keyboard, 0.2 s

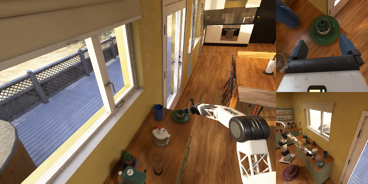R 424 1058 1193, -30 64 71, 92 0 39, 94. Camera 2142, -6 55 84, 99 10 0

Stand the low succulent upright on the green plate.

esc
